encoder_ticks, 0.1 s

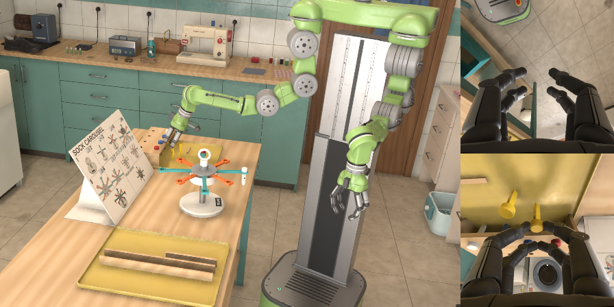R joints 59 -10 55 55 23 -91 -53, 336 -653 950, 14 -38 -92, 93 36 0, 16, tips 18 -17 146, 18 15 146, -18 7 142, -18 -5 142. L joints 0 -19 89 29 42 -122 -63, 505 195 1002, 0 0 -100, 27 96 0, 35, tips 18 26 147, 18 -25 147, -18 -26 147, -18 26 147. Torso joints 840. Base. Camera 1868 487 1809, -79 -43 -43, -50 86 7
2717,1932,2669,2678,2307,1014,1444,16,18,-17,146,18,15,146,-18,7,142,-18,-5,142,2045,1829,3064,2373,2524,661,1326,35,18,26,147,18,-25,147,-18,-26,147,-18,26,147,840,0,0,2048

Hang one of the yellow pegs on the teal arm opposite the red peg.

2718,1925,2699,2686,2325,972,1458,2,18,-2,140,18,-3,138,-18,-2,139,-18,3,138,2045,1829,3065,2373,2524,661,1327,35,18,26,147,18,-25,147,-18,-26,147,-18,26,147,840,0,0,2048
